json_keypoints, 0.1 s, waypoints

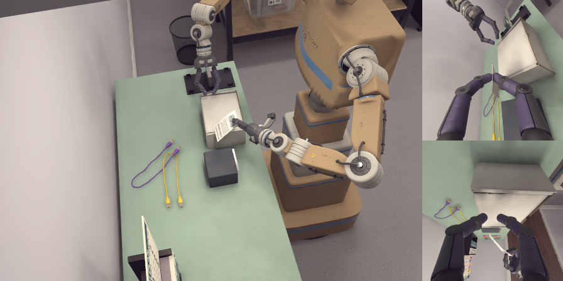R 474 -67 136, 2 58 -82, -100 3 0, 17, tips 0 -18 146, 0 15 147. L 410 165 191, 49 -81 -33, -56 0 -83, 0, tips 0 7 146, 0 -7 146. Base. Camera 589 1104 1354, -5 -60 -80, -98 17 -7
{"right": {"points": [472.4, -136.1, 234.1, 492.8, -67.4, 136.1, 456.2, -66.1, 136.2], "thumb": [0.0, -17.7, 146.0], "index": [0.0, 15.5, 147.0]}, "left": {"points": [352.0, 261.9, 230.1, 404.9, 164.8, 182.6, 416.0, 164.8, 199.2], "thumb": [0.0, 6.6, 145.6], "index": [0.0, -6.6, 146.4]}, "base": [0.0, 0.0, 0.000]}

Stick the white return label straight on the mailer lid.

{"right": {"points": [471.9, -136.0, 234.0, 484.6, -67.3, 136.0, 464.3, -66.5, 136.0], "thumb": [0.0, -9.6, 146.1], "index": [0.0, 6.1, 147.1]}, "left": {"points": [363.4, 166.4, 236.5, 417.9, 70.3, 188.4, 428.9, 70.3, 205.2], "thumb": [0.0, -0.4, 142.5], "index": [0.0, 4.7, 141.4]}, "base": [0.1, -0.6, 0.000]}
